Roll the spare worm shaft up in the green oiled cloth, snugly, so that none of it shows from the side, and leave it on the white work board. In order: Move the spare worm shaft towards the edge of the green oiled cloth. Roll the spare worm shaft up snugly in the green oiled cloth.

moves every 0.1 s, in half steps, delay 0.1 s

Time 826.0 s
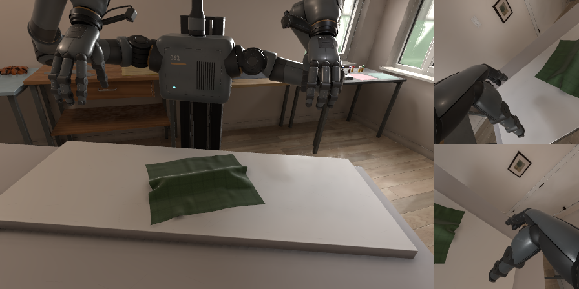C529 R431545388499600501490500400096t517487622i529606624m506607625r482607621e370535461 L559543401500600499509501600096t517513622i529394623m506393625r482393621e605555479

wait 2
Rr501490501
Rr504458495
Rr505437468
Rr504449448
Rr501477454
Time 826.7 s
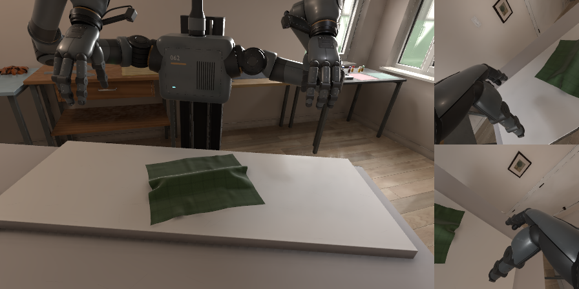C529 R431545388499600501491501400096t517487622i529606624m506607625r486563614e370535461 L559543401500600499509501600096t517513622i529394623m506393625r482393621e605555479

hold
Rr500500492
hold
R504502499
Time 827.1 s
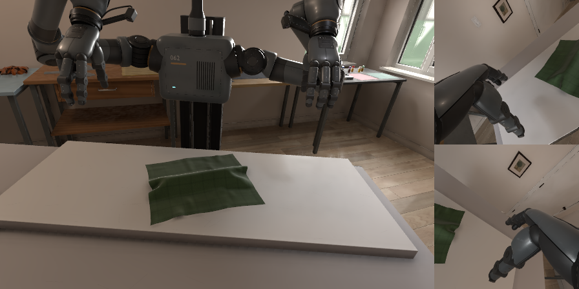C529 R431545388499600501491501400096t517487622i529606624m506607625r487540568e370535461 L559543401500600499509501600096t517513622i529394623m506393625r482393621e605555479

R522510499502494500500
R554522499504488497500e516494482
R589536502506482497500e524488472
R614550509506476497500e537482463
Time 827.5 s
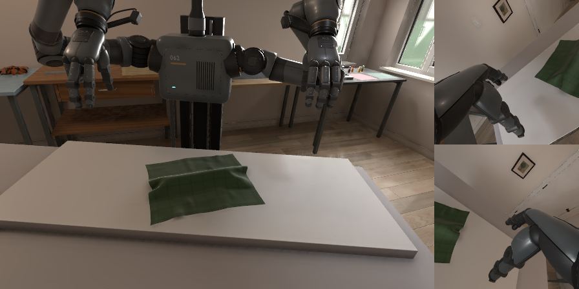C529 R437547388500600502495502400096t517487622i529606624m506607625r487540567e371535459 L559543401500600499509501600096t517513622i529394623m506393625r482393621e605555479

R632562520510472497500e547480457
R638572532512470498500e553476456
R631578543512472500500e559474458
R614580549512476502500e558472464
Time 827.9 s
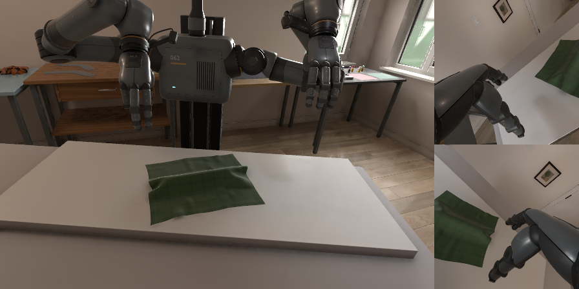C529 R464561393500600509515509402096t517487622i529606623m506607625r487540567e381530450 L559544401500600499509501600096t517513622i529394623m506393625r482393621e605555479

R592576550512480502500e551470473
R567566545510484503500e544474480
R543550534506490503500e536482485
R523532521505494503500e521490491
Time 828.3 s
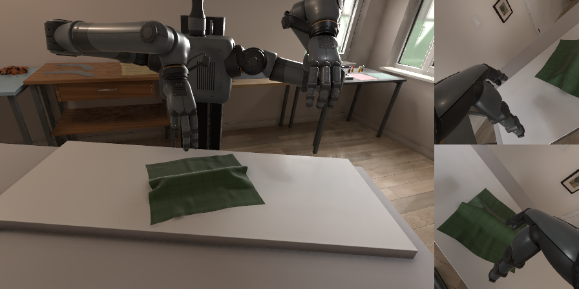C529 R484577404495598518529519406096t517487622i529606623m506607625r487540567e393524444 L560544401500600499509501600096t517513622i529394623m506393625r482393621e605555479

R509514509e508494497
hold
hold
R498510500t500502501i500499501m500498500
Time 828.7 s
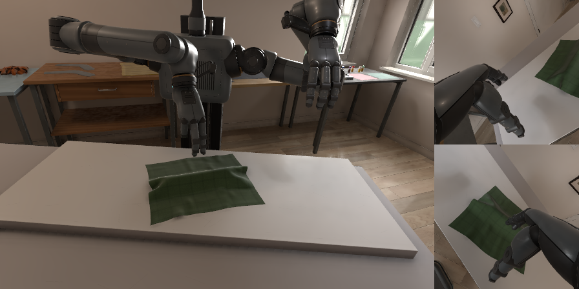C529 R487581406493598520531521407096t517487622i529606623m506607625r487540567e396522442 L559543401500600499509501600096t517513622i529394623m506393625r482393621e605555479

R500522498t500507502i499493501m500493500
R501538494t500511502i499492501m500488500
R501550492t500508501i499493501m500489500
R501550494t500505500i499495500m500495500
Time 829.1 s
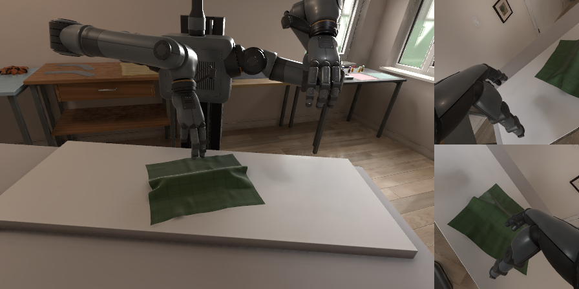C529 R487586406493598520531521407090t517493624i528599625m506600625r487540567e396524442 L559543401500600499509501600096t517513622i529394623m506393625r482393621e605555479

R499544496t500503500i500495500m500497500
R500532498i500499500m500498500
R500524498t500512501i500495501m500492500r500500498
R500516500t500501500i500499500m500499500r500501500
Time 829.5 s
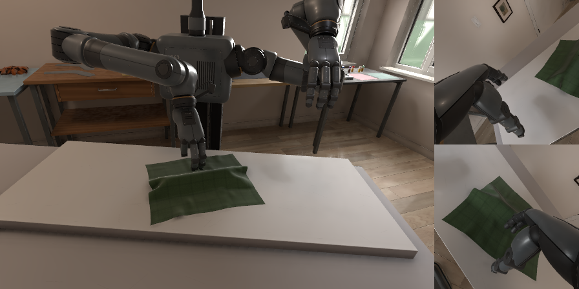C529 R487595405493598520531521407078t517499624i528594625m506594625r487540567e397529441 L559543401500600499509501600096t517513622i529394623m506393625r482393621e605555479

R500510500t500507500i500495500m500497500r500500499
R498510502500500500500t500495499i500501499m500504500r500500501
R498508502
Rm500504500
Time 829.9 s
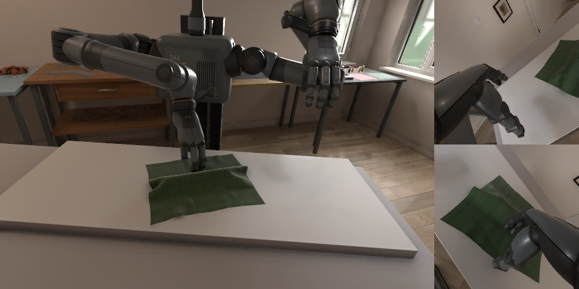C529 R487597404494598519531519407069t517505624i528592625m506590624r487540566e397529441 L559543401500600499509501600096t517513622i529394623m506393625r482393621e605555479

Rm500504500
Rm500504500
R499506504m500505500
R495504511
